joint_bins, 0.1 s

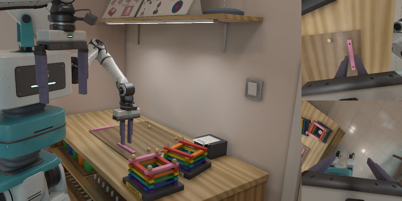R joints 137 31 -100 101 -47 98 -110, 356 -110 405, 0 0 -100, 0 -100 0, 128. L joints 56 119 -93 135 -103 56 -5, 175 459 49, 0 0 -100, -40 -91 0, 27. Torso joints 385. Base. Camera 925 -667 572, -47 85 -23, 87 49 3

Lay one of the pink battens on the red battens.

128 128 128 128 128 128 128 255 126 125 124 126 124 124 129 54 128 128 128 128
